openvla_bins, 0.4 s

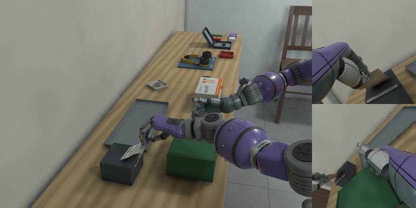R 172 52 1175, -57 56 -61, -76 -8 64, 0, tips 65 96 80, 23 80 105, 4 84 112, -13 78 105. L -28 109 1016, -61 60 52, 74 66 10, 0, tips 15 -41 123, 22 -51 125, 4 -53 125, -12 -49 121. Base. Camera 720, -1 -89 -46

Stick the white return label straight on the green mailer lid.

128 128 128 128 128 128 0 128 128 128 128 128 128 128 128 128 128 128 128 172 85 134 131 120 137 0 128 124 126 128 131 127 128 130 127 128 128 128 128 128 128
